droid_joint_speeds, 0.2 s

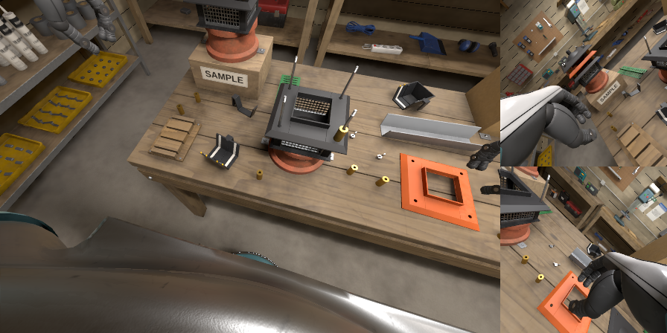R joints 92 94 -79 133 69 -61 42, 436 -368 188, -2 2 -100, 100 4 -2, 37, tips 14 20 125, 23 73 125, 6 73 126. L joints 9 85 34 128 83 -82 32, 440 378 321, 10 -1 -99, -99 9 -10, 21, tips 15 -29 125, 24 -65 126, 7 -65 125. Torso joints 220. Base. Camera 167 18 514, 45 13 -88, 27 -96 0

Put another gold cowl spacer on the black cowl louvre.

[0.14, 0.44, -0.51, -0.44, 0.27, 0.59, -0.92, 0.61, 0.000, 0.000, 0.000, 0.000, 0.000, 0.000, 0.000, 0.000, 0.000, 0.00, 0.01, 0.00, 0.00, 0.00, 0.00, 0.00, 0.77, 0.000, 0.000, 0.000, 0.000, 0.000, 0.000, 0.000, 0.000, 0.000, -0.001, 0.000, 0.000, 0.00]
